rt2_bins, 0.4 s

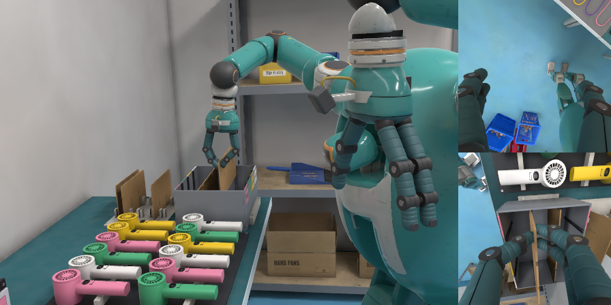R 302 -389 180, 7 -9 -99, 86 -49 11, 0, tips 0 -7 144, 12 6 146, -12 7 146. L 359 357 316, 0 0 -100, 0 -100 0, 126, tips 0 75 145, 12 -74 147, -12 -74 147. Base. Camera 687 801 497, -32 -92 -23, -94 34 -5

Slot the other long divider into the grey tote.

0 128 128 89 126 128 128 255 128 128 128 128 128 128 128 128 128 128 128 128 128 128 128 0 128 128 128 128 128 128 128 128 128 128 128 128
